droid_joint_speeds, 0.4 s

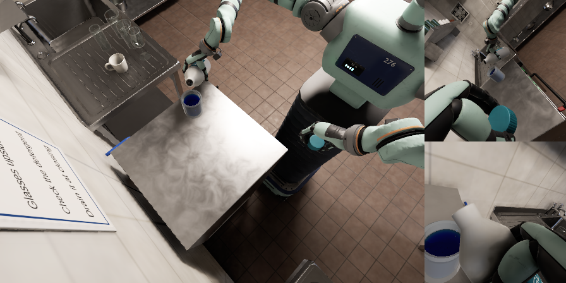R joints 1 90 -3 119 75 -77 116, 424 -451 1191, 26 24 -93, 65 -76 -1, 62, tips 16 -8 103, 14 68 106, 3 64 108. L joints 108 62 -86 107 -68 56 147, 403 35 1338, 1 -5 -100, -18 98 -5, 31, tips 12 -12 104, 17 -56 106, 3 -54 105. Torso joints 441. Camera 738 34 1891, -23 -31 -92, -73 68 -4

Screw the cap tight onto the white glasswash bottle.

[-0.23, -0.08, 0.21, 0.02, -0.16, 0.23, 0.01, 0.42, 0.000, 0.000, 0.000, 0.000, 0.000, 0.000, 0.000, 0.000, 0.000, 0.00, 0.00, 0.00, 0.00, 0.00, 0.00, -0.01, 0.81, 0.000, 0.000, 0.000, 0.000, 0.000, 0.000, 0.000, 0.000, 0.000, 0.000]
